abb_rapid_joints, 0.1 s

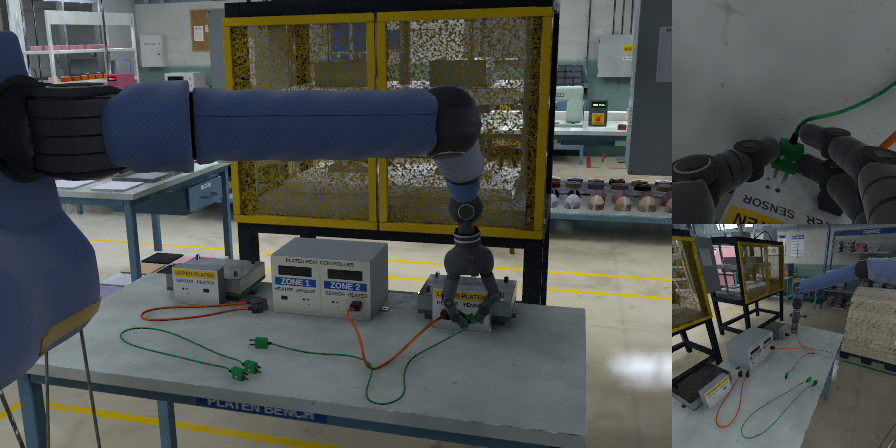R joints 90 63 -111 73 -66 1 -3, 796 -720 65, 8 -7 -99, -25 97 -9, 16, tips 0 -15 177, 15 23 181, -15 23 178. Torso joints 825. Base. Camera -834 -930 700, 92 30 -24, 31 -95 -3
MoveAbsJ [90.2,62.5,-110.8,73.1,-66.4,0.8,-2.6], vmax, fine, tool0;
g_MoveTo 16.4;
Set_thumb [0.0,-15.5,176.7];
Set_index [15.2,23.4,180.6];
Set_middle [-15.2,23.4,177.7];
Set_torso [825.3];
Set_base [0.0,0.0,0.0];

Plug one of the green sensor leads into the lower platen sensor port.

MoveAbsJ [90.1,62.3,-110.8,72.8,-66.3,0.9,-2.6], vmax, fine, tool0;
g_MoveTo 1.5;
Set_thumb [0.0,0.3,170.2];
Set_index [15.2,23.0,180.6];
Set_middle [-15.2,1.9,168.9];
Set_base [0.1,0.0,0.0];
